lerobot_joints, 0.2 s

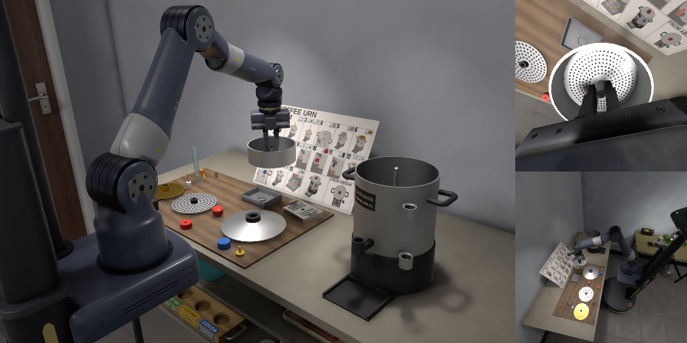R joints -9 45 67 0 67 -37, 589 88 993, 0 0 -100, 72 -70 -1, 16. Torso joints 541. Base. Camera -342 -832 1460, 64 67 -38, 71 -70 -6
{"j1.pos": -9.3, "j2.pos": 45.2, "j3.pos": 67.4, "j4.pos": 0.3, "j5.pos": 67.4, "j6.pos": -36.5, "grip.pos": 15, "t1.pos": 541.1, "forward.pos": 0.0, "left.pos": 0.0, "turn_left.pos": 0.0}

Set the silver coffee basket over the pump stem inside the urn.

{"j1.pos": -4.0, "j2.pos": 42.2, "j3.pos": 68.9, "j4.pos": 0.0, "j5.pos": 69.1, "j6.pos": -41.6, "grip.pos": 8, "t1.pos": 541.2, "forward.pos": 0.0, "left.pos": 0.0, "turn_left.pos": 0.0}
